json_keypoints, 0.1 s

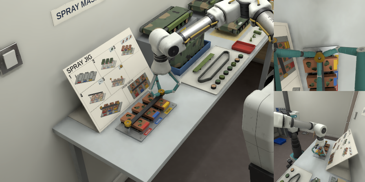R 580 -105 828, 0 0 -100, -91 42 0, 24, tips 0 -18 166, 16 9 166, -16 9 166. Base. Camera -201 721 1745, 60 -52 -61, -69 -72 -5
{"arm": {"points": [580.1, -104.6, 947.5, 599.6, -113.8, 827.5, 559.8, -95.4, 827.6], "thumb": [0.0, -17.9, 165.8], "index": [16.0, 9.1, 166.4], "middle": [-16.1, 9.3, 166.4]}, "base": [0.0, 0.0, 0.000]}

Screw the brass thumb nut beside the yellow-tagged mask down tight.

{"arm": {"points": [580.4, -105.1, 947.3, 586.5, -117.1, 827.2, 573.3, -92.5, 827.3], "thumb": [0.0, 1.1, 153.9], "index": [-6.9, -3.9, 151.4], "middle": [6.9, -4.7, 151.4]}, "base": [0.1, 0.1, 0.000]}
